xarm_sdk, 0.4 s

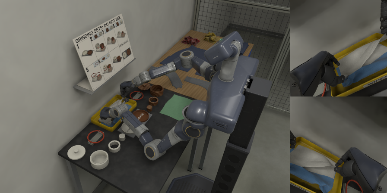R 689 -99 111, 17 17 -97, 98 -1 17, 0, tips 15 38 125, 17 53 126, 7 45 63, -10 43 56, -22 41 51. L 677 96 63, 17 -21 -96, -98 0 -17, 23, tips 15 -21 124, 15 -73 126, 7 -44 74, -10 -40 66, -22 -39 59. Base. Camera -92 982 1170, 38 -68 -63, -87 -49 1
right.set_servo_cartesian([688.6, -98.9, 110.5, 169.8, -9.6, 91.1])
right.set_gripper_position(0)
right.move_thumb(14.6, 38.0, 125.5)
right.move_index(16.7, 53.3, 126.2)
right.move_middle(6.6, 45.0, 62.9)
right.move_ring(-9.9, 42.6, 55.9)
right.move_little(-21.8, 41.5, 50.9)
left.set_servo_cartesian([677.4, 95.5, 62.8, -169.7, -11.7, -92.3])
left.set_gripper_position(199)
left.move_thumb(14.7, -20.7, 124.4)
left.move_index(15.1, -72.8, 125.5)
left.move_middle(6.5, -43.6, 74.3)
left.move_ring(-9.8, -40.3, 65.8)
left.move_little(-21.8, -39.5, 59.4)
base.move(0.0, 0.0, 0.0)

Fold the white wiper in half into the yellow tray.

right.set_servo_cartesian([688.0, -88.2, 124.3, 163.7, -9.4, 92.2])
right.move_thumb(15.7, 52.7, 120.8)
right.move_index(18.8, 39.3, 121.2)
right.move_middle(6.6, 45.1, 62.9)
right.move_ring(-10.0, 42.8, 55.6)
right.move_little(-21.5, 41.5, 50.9)
left.set_servo_cartesian([674.3, 105.0, 78.2, -166.7, -13.6, -93.4])
left.set_gripper_position(197)
left.move_thumb(14.7, -21.2, 124.4)
left.move_index(14.3, -72.5, 125.5)
left.move_middle(6.5, -43.7, 73.8)
left.move_ring(-9.9, -40.1, 64.9)
left.move_little(-21.6, -39.5, 59.5)
